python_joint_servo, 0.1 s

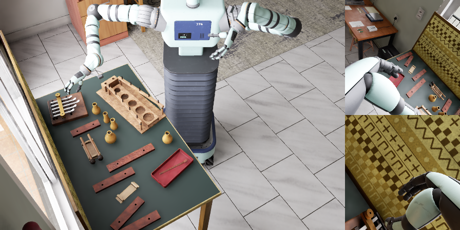R joints -45 75 21 118 17 -62 108, 314 -629 188, 27 -38 -88, 64 -61 46, 45, tips 13 11 104, 18 68 105, 3 68 105. L joints 96 69 -43 108 -97 83 -98, 424 61 585, -16 -86 -49, -91 -7 40, 81, tips 13 10 103, 18 -89 104, 3 -89 105. Torso joints 300. Base. Camera 1551 -83 1535, -62 -1 -78, -1 100 -1
right.servo_j([-0.781, 1.311, 0.363, 2.051, 0.296, -1.082, 1.889])
right.gripper.move(0.045)
right.move_thumb(0.013, 0.011, 0.104)
right.move_index(0.018, 0.068, 0.105)
right.move_middle(0.003, 0.068, 0.105)
left.servo_j([1.680, 1.206, -0.751, 1.888, -1.693, 1.445, -1.706])
left.gripper.move(0.081)
left.move_thumb(0.013, 0.010, 0.103)
left.move_index(0.018, -0.089, 0.104)
left.move_middle(0.003, -0.089, 0.105)
torso.move(0.300)
base.move(0.000, 0.000, 0.000)

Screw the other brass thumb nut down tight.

finish()
